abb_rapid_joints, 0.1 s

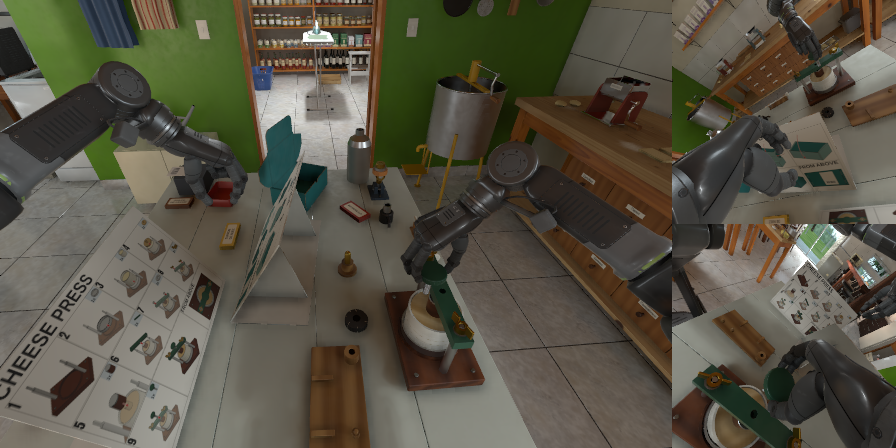R joints 68 50 -56 87 108 -87 -63, 460 -227 241, 1 1 -100, -13 99 0, 47, tips 15 14 124, 24 76 125, 6 76 125, -10 43 56, -22 42 51. L joints 96 28 -82 49 118 -80 -57, 602 161 337, 0 0 -100, -20 98 0, 31, tips 15 -24 124, 23 -70 125, 6 -70 125, -10 -40 66, -22 -40 59. Torso joints 362. Base. Camera 82 -10 667, 78 -8 -62, -10 -99 0
T_ROB_R: MoveAbsJ [67.5,50.1,-56.5,87.3,107.8,-87.5,-62.9], vmax, fine, tool0;
T_ROB_R: g_MoveTo 47.0;
T_ROB_R: Set_thumb [14.6,14.0,124.4];
T_ROB_R: Set_index [23.7,76.1,125.2];
T_ROB_R: Set_middle [5.7,75.8,125.2];
T_ROB_R: Set_ring [-9.9,42.9,55.8];
T_ROB_R: Set_little [-21.9,41.9,50.5];
T_ROB_L: MoveAbsJ [96.1,27.7,-82.3,49.3,117.8,-80.2,-56.5], vmax, fine, tool0;
T_ROB_L: g_MoveTo 31.0;
T_ROB_L: Set_thumb [15.1,-23.8,124.1];
T_ROB_L: Set_index [23.5,-69.6,125.4];
T_ROB_L: Set_middle [5.8,-70.0,124.7];
T_ROB_L: Set_ring [-9.8,-40.3,66.0];
T_ROB_L: Set_little [-21.5,-39.6,59.1];
Set_torso [362.1];
Set_base [0.0,0.0,0.0];

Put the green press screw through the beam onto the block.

T_ROB_R: MoveAbsJ [71.8,46.2,-56.8,75.9,110.0,-101.8,-80.7], vmax, fine, tool0;
T_ROB_R: g_MoveTo 32.3;
T_ROB_R: Set_thumb [16.0,32.7,121.4];
T_ROB_R: Set_index [22.6,65.6,123.4];
T_ROB_R: Set_middle [5.5,65.2,122.3];
T_ROB_R: Set_ring [-10.0,43.2,55.7];
T_ROB_R: Set_little [-21.5,41.9,50.4];
T_ROB_L: MoveAbsJ [96.1,27.8,-82.3,49.4,117.8,-80.2,-56.5], vmax, fine, tool0;
T_ROB_L: g_MoveTo 30.7;
T_ROB_L: Set_thumb [15.0,-24.0,124.0];
T_ROB_L: Set_index [23.5,-69.5,125.2];
T_ROB_L: Set_middle [5.8,-70.4,124.7];
T_ROB_L: Set_ring [-9.8,-40.2,65.3];
T_ROB_L: Set_little [-21.5,-39.6,58.9];
